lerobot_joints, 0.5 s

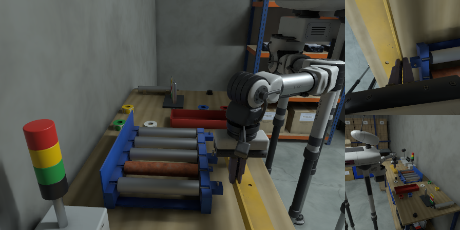R joints -87 96 89 59 85 94 122, 594 554 118, 0 0 -100, 100 -7 0, 5. Torso joints 647. Base. Camera 773 1018 500, -5 -91 -42, -100 5 1
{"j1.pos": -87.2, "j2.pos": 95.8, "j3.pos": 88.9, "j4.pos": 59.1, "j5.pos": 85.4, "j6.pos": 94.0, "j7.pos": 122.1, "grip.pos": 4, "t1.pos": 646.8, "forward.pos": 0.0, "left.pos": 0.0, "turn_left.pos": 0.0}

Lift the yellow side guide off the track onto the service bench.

{"j1.pos": -85.1, "j2.pos": 89.7, "j3.pos": 92.7, "j4.pos": 52.2, "j5.pos": 89.0, "j6.pos": 87.9, "j7.pos": 126.7, "grip.pos": 0, "t1.pos": 647.1, "forward.pos": -0.1, "left.pos": -0.1, "turn_left.pos": 0.0}
